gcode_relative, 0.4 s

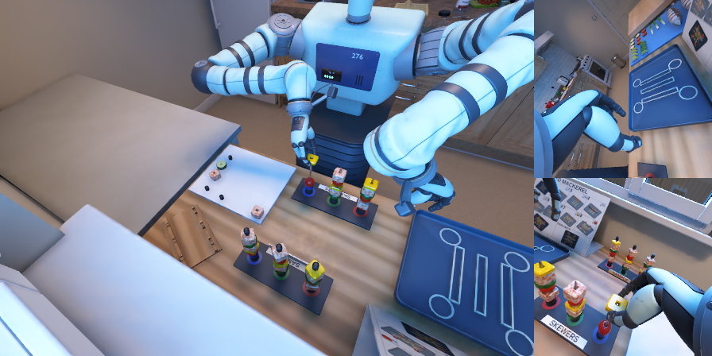R 426 36 160, -1 41 -91, 100 2 0, 17, tips 13 18 104, 13 57 106, 6 37 56. L 496 295 200, -4 -2 -100, 55 -84 0, 27, tips 13 -12 105, 13 -67 105, 5 -37 62. Base. Camera 857 199 634, -52 -38 -77, -51 86 -8

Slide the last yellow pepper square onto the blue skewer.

T1 G91 G1 X-0.7 Y-0.9 Z-50.2 A0.0 B0.0 C0.0 S1.6
T1 M100 (thumb) 0.8 1.0 -0.1
T1 M100 (middle) 0.0 -1.0 0.8
T2 G91 G1 X0.0 Y0.0 Z0.0 A0.0 B0.0 C0.0 S27.5
